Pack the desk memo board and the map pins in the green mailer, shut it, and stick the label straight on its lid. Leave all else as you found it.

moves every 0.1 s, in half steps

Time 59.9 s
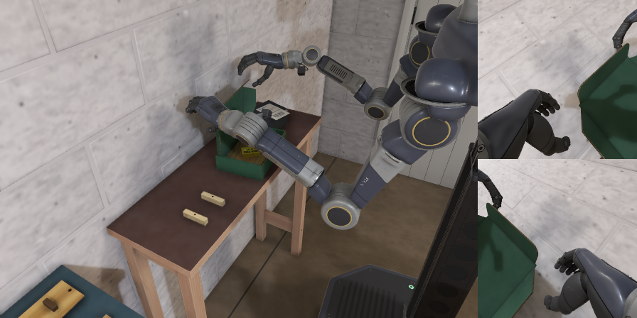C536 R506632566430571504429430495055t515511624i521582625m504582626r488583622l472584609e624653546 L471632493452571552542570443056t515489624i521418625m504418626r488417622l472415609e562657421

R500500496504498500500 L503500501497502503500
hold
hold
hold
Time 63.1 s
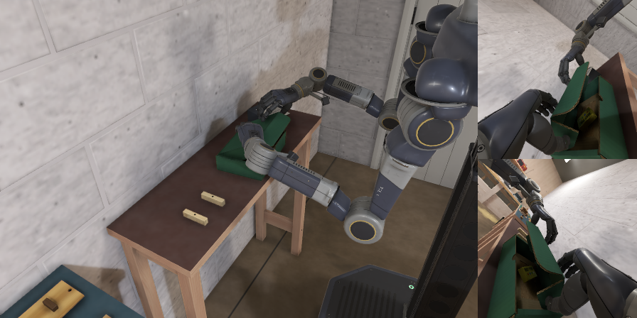C536 R523660537439577482443441443054t513511624i521580626m504580626r488575622l472577609e635659537 L505660498475577559493559420054t516487624i521418625m504418626r488417622l472415609e576663414

R505508497
Ri500502500m500502500r500508500l501506500 L504502498t503500500
R502500499t503501501
Rl500505500
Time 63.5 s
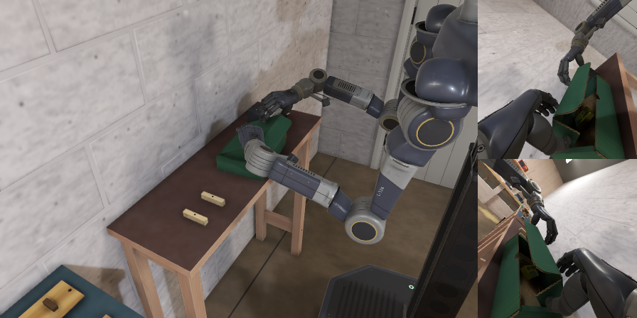C536 R524661537439577481443441443056t513510624i521582626m504581626r488581622l473582609e635660536 L505661498476577559493559419055t516488624i521418625m504418626r488417622l472415609e576663413

Rt504501501l500503500 Lt502499500
L501498497
Rl500501500 L501490488t501499500
Rt504502500 L501480478501496497500
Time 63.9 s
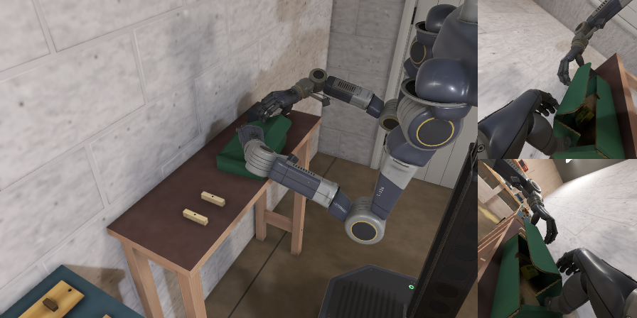C536 R524661537439577482443441443056t514511625i521582626m504582626r488583622l473585609e635660536 L505661497476577559493559419056t516489624i521418625m504418626r488417622l472415609e576663413

L504468470501490493500
L506458466503482488500t499500500
L510454473503476483500
L516452482503474479500t498501500
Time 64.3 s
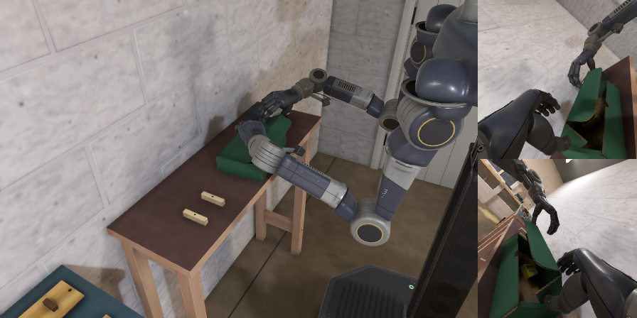C536 R524661537439577481443441443054t516512624i521582626m504582626r488583622l473585609e635660536 L506652491476579557509560420055t516488624i521418625m504418626r488417622l472415609e579664412

L524456491504472480500
Rt501500500 L530462499506470484500
L543476517507468490500
Rt501499500 L552490536507466497500
